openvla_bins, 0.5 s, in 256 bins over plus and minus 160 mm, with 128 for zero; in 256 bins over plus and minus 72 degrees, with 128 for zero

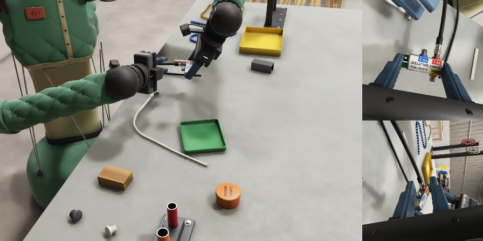R -54 -166 1255, 47 -33 82, 0 -93 -37, 24. L 30 -162 1273, -43 52 74, 15 -76 63, 62. Camera 700, -3 -81 -58

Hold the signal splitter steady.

141 126 139 128 128 128 55 123 125 127 130 127 127 122
